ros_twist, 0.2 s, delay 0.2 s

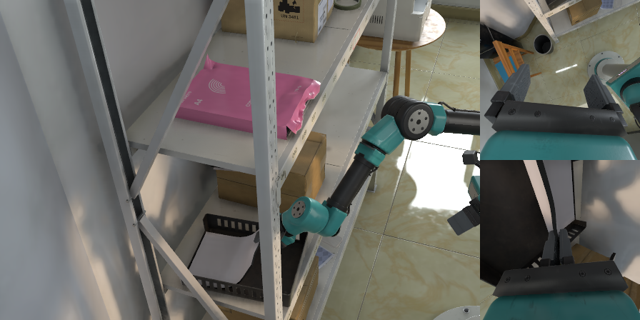R 866 57 887, 71 -20 -67, 65 -19 74, 5. L 423 364 1255, 45 -27 -85, -77 -60 -22, 94. Camera 853 1199 2133, 4 -77 -64, -100 1 -7

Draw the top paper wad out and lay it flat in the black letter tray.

right_twist: {linear: {x: -0.120, y: 0.034, z: -0.103}, angular: {x: 0.17, y: 0.48, z: 0.00}}
right_gripper: {position: 0.000}
left_twist: {linear: {x: 0.000, y: 0.000, z: 0.000}, angular: {x: 0.00, y: 0.00, z: 0.00}}
left_gripper: {position: 0.094}
